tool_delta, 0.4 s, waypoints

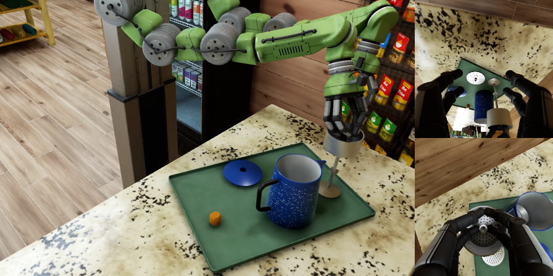R 371 508 736, 15 82 -55, -97 0 -26, 0, tips 18 -5 146, 18 8 146, -18 13 147, -18 -16 147. L 452 540 957, -21 94 -27, 79 0 -61, 77, tips 18 47 147, 18 -46 147, -18 -46 147, -18 46 147. Base. Camera 730, 1 59 81, 100 -2 0

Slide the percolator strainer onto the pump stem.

R483499524t500503499i500497498m500495499r500504499 L500500500500500500501t500500499i500499499m500499499r500501499 B500500500
